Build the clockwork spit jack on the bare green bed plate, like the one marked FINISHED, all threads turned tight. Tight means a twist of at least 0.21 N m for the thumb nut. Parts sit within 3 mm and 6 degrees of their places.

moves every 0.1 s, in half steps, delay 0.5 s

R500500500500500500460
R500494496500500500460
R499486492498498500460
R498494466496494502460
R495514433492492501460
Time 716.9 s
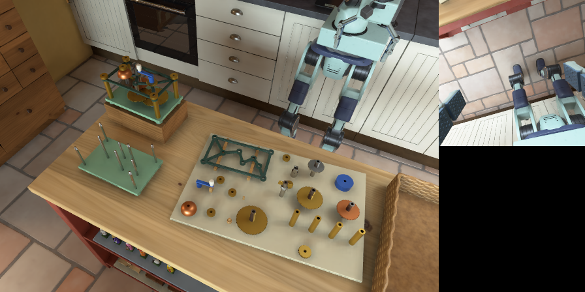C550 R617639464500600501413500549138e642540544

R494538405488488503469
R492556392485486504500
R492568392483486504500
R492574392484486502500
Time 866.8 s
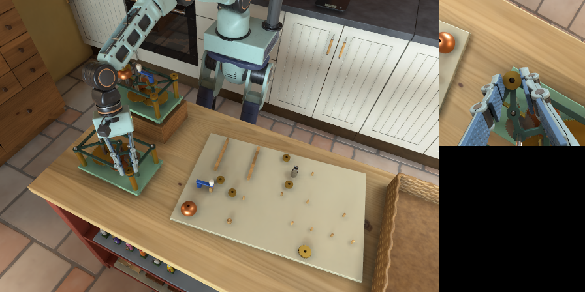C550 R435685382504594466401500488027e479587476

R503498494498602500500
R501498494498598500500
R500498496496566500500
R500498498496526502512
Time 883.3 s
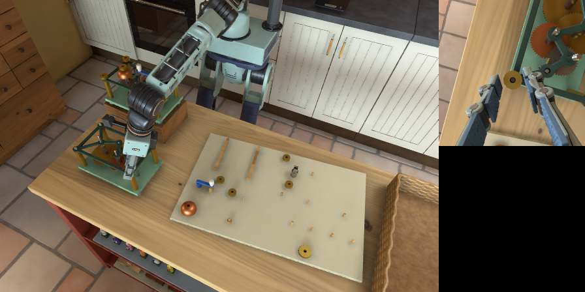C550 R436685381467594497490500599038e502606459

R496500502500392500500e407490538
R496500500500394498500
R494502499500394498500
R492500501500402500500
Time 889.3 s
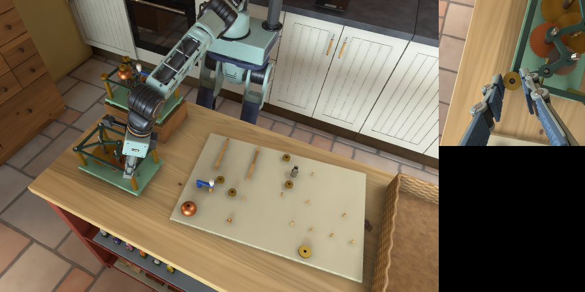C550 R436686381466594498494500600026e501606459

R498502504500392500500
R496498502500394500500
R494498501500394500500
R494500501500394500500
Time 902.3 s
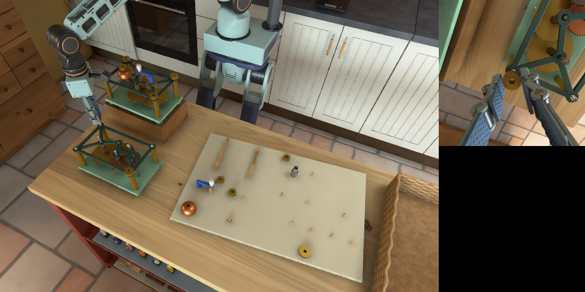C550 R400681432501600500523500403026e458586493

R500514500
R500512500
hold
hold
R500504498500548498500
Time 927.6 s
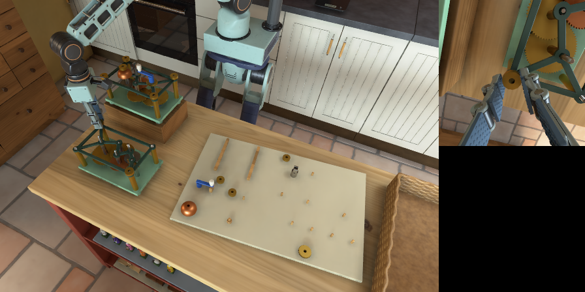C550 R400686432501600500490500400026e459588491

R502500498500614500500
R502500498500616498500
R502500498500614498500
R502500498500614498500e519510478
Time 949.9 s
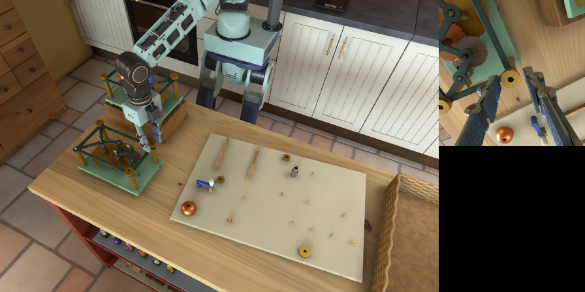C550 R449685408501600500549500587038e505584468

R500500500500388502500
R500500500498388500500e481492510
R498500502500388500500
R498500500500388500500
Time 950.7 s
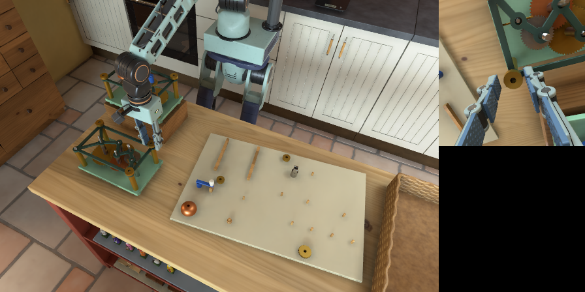C550 R449685408501600500406501535038e495579474

R500500502500388500500
R500500500500390500500
R498500500500388500500
R500500500498388500500
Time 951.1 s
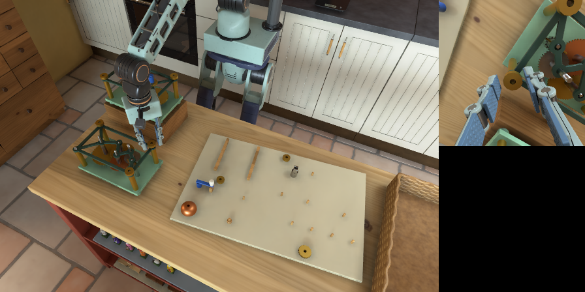C550 R449685408501600500413501452038e489578476

R500500500498388500500
R500500500500396500500
R500502500500436500500e494502503
hold
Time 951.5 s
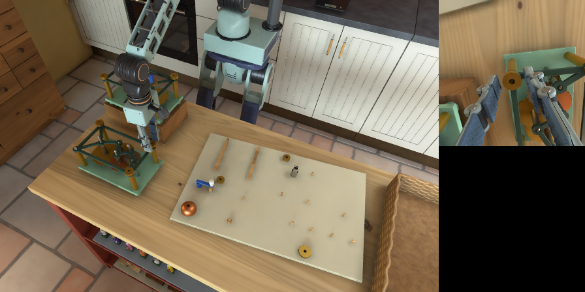C550 R449685408501600501480501402038e483577480

hold
hold
R500500500500502500477
R500500500500512500500
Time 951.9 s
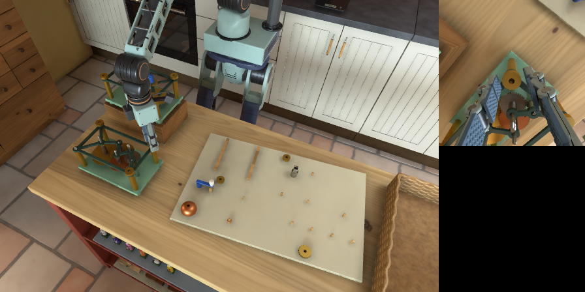C550 R449685408501600500557499418038e477578483

R500500500500550500500
R500500500500588500500
R500500500500608500500
R500500500500614500500
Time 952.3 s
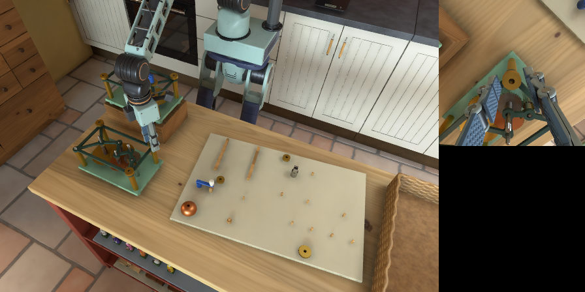C550 R449685408501600500558499419036e478578483

R500500498500614500500
R502500498500614500500
R502500498502614500500
R502500500500614498500
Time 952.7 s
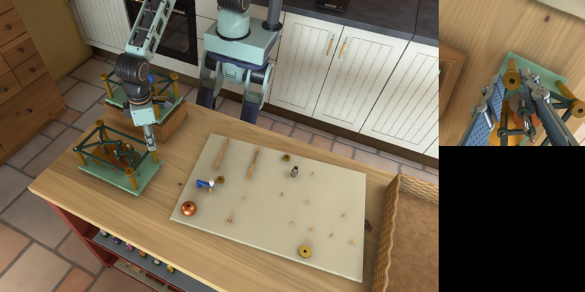C550 R449685408501600500505500400027e481577481

R502500500500614498500
R502500498502616498500
R502500498502616498500e530510481
R502498498500612498500
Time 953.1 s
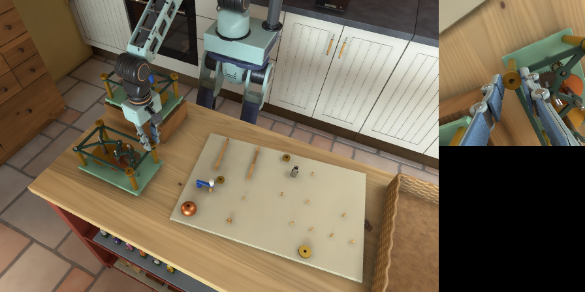C550 R449686408501600500434500425027e485577479

R502498498500614498500
R504498498500614498500
R504498498500612498500
R504498498500614498500
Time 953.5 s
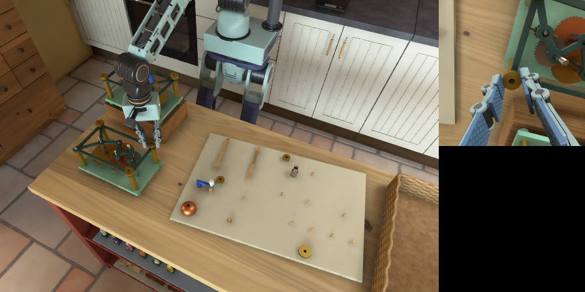C550 R449686408501600500401501513027e493578475

R504498498500612498500
R504498498500614500500e530514485
R504500498500614500500
R504500498500614500500
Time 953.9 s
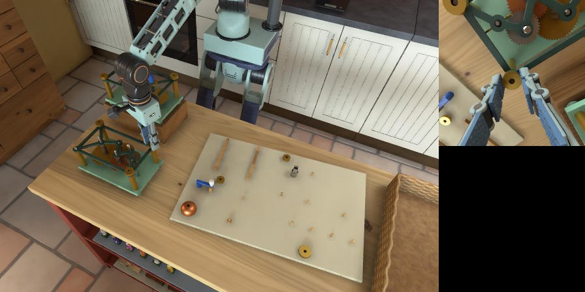C550 R448686408501600500447500585027e498580472

R504500498500614498500
R506500499500614498500
R506500497502614498500
R506500497502604498500
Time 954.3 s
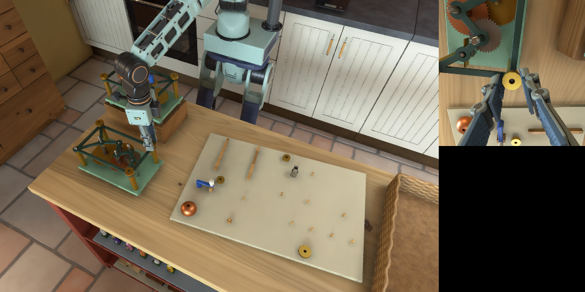C550 R448686408501600500519500598027e502582470

R504500496500564498500
hold
hold
R504498496500500498500
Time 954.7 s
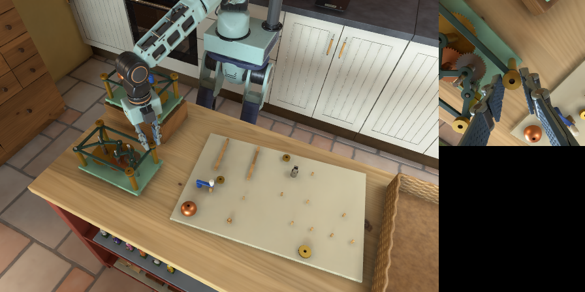C550 R448686408500600500593500538027e508586466

hold
hold
R504500498498490498511
R504500498498476498500e500498500
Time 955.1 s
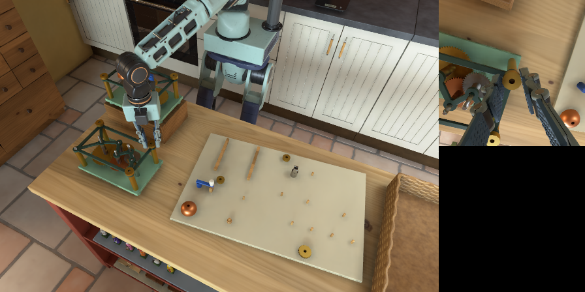C550 R448686408500600500600500510027e509587465

R502500500500440498500
R500500500500406500500
R498500502498392500500
R500500502498386500500
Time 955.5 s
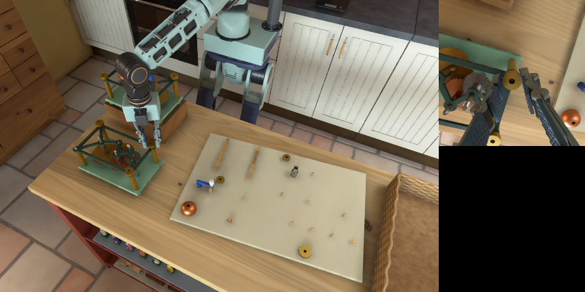C550 R448686408500600501600500510027e509588465

R498500502500388500500
R498498500500386502500
R500500500498388500500
R500500500498388500500e481490512
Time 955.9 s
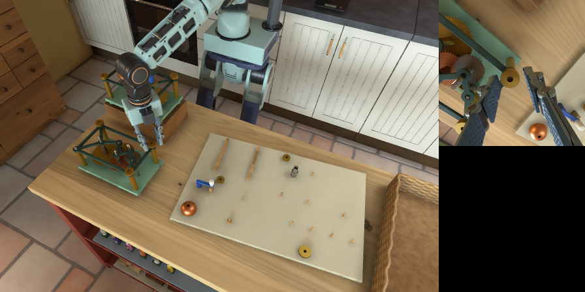C550 R449686408501600500574499568038e506585467

R498500500500388500500
R502500500500388500500
R500498500498388500500
R498500502500388500500
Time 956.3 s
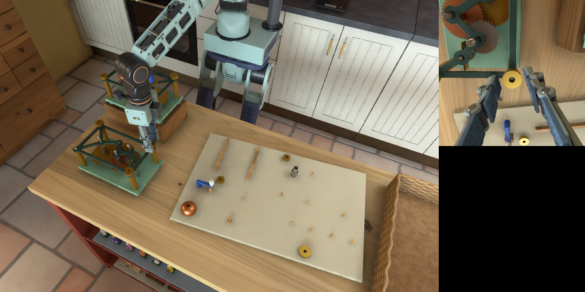C550 R449686408501600500497500600038e501581470

R498500500500390500500
R500500500498390500500
R500500500498390500500
R500500500500388502500
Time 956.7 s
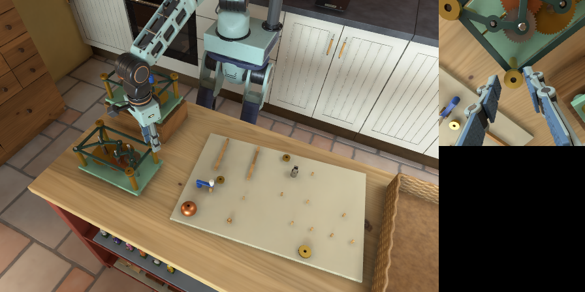C550 R449686408501600500429501570038e498580472

R500500500500388502500
R500500500500388500500e481498510
R498500500500388500500
R500502500500390500500
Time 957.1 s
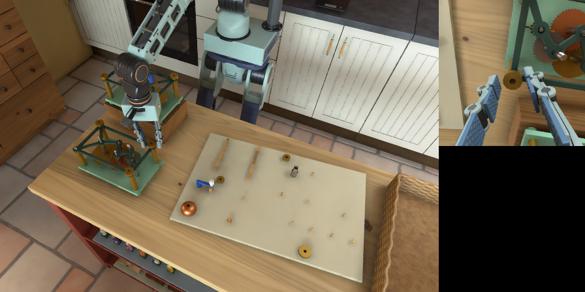C550 R449686408502600500402502482038e490578476

R500502502500388500500
R500500502500386500500
R500500500500386500500
R500500500500396500500
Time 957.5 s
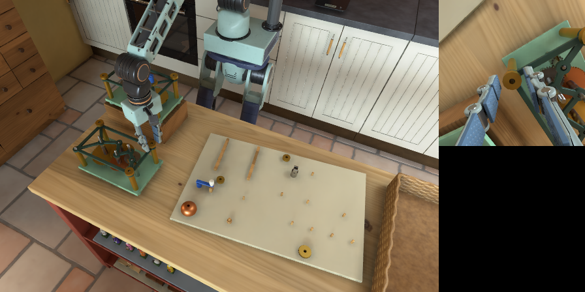C550 R449685408501600500441501419038e486578478

R500500500500436500500
hold
hold
hold
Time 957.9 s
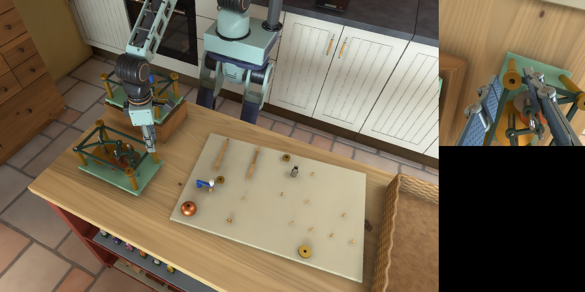C550 R449686408501600500523500403038e481578481

R500500500498502500477
R500500500500510500500
R500500500500550500500
R500500498500590500500
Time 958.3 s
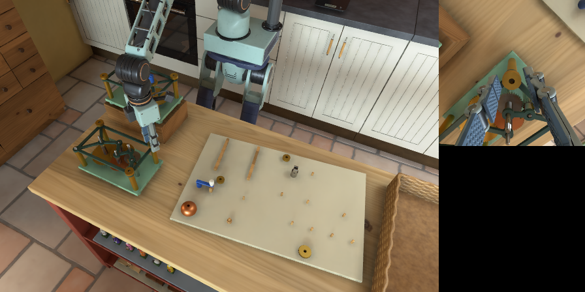C550 R449686408501600500558500419038e477578483

R500500498500608500500
R500500498500612500500e530498485
R500500500500616500500
R500500500500614500500
R502500500500612498500
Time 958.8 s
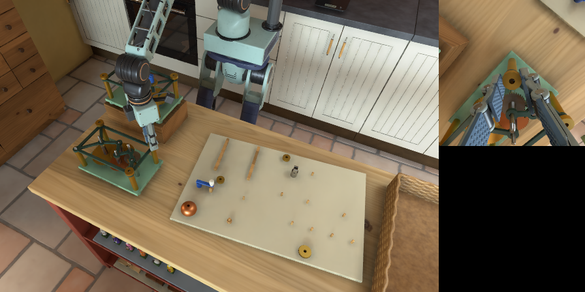C550 R449686408501600500544500410026e478578482

R502500500500614498500
R502500500500616498500
R502500500502614498500e532506483
R502500498502612498500
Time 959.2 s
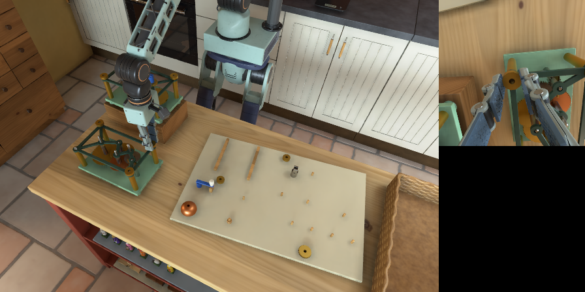C550 R449686408501600500461500408025e484577479

R502500498502614498500
R502500498500614498500
R504500498500612498500
R504500498500616498500
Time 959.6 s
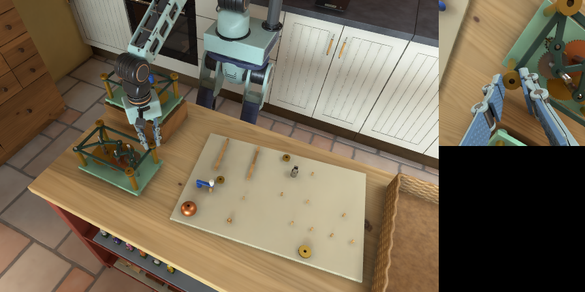C550 R449686408501600500402501481025e491578476

R504500498500616498500
R504500498500612498500
R504500498500614498500
R504500498500612498500e526518485
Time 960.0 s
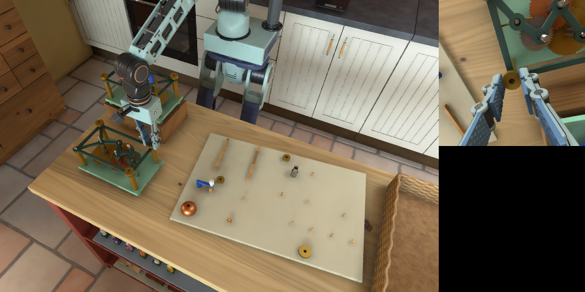C550 R448686408501600500415501553025e495579473

R504500498500614498500
R506500499502612498500
R506500497502614498500
R506500497500614498500
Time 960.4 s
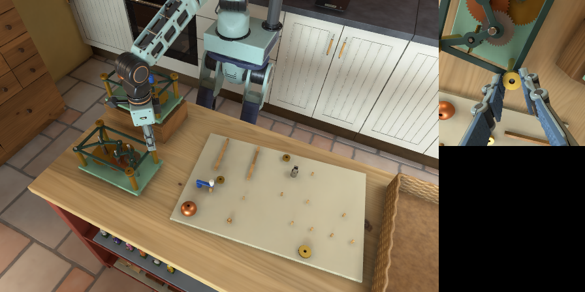C550 R448686408501600500498500600025e502582470

R506500497500604498500
R504500496500564498500
R504500496500522498500
hold
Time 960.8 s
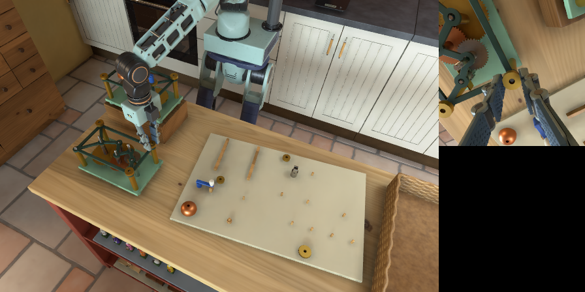C550 R448686408500600500576500565025e507585467

hold
R504500496500490498513
R504500496500476498500
R504500496500440498500e492494503
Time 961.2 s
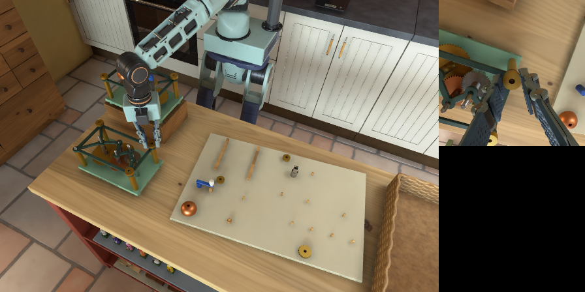C550 R448686408500600500599500510025e510587465

R500500502500406500500
R498500502498390500500
R498500502498386500500
R500500502500386500500
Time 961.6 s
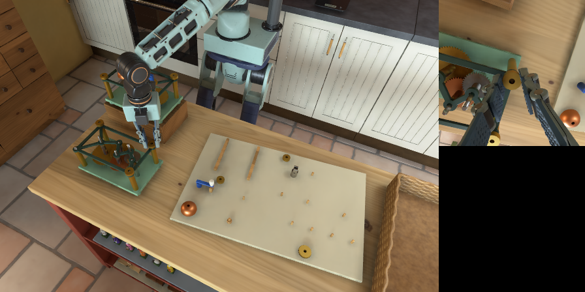C550 R448686408500600500599500511025e509587465

R500500500500388500500
R500500500500386500500e481490512
R498498500498386500500
R498498500498388500500
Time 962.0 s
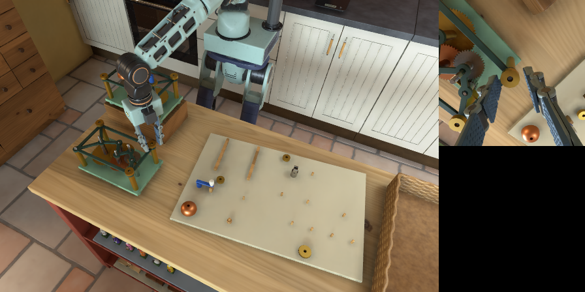C550 R449686408501600500574500567038e507585467

R500500502500388500500
R500500500500390502500
R500500500498390502500
R500500502500388500500
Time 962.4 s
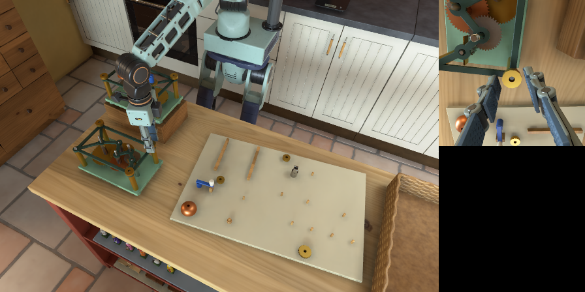C550 R449686408501600500497500600038e501582470

R498500500500388500500e479498510
R498500498500386500500
R500500500500390500500
R500500502500388500500
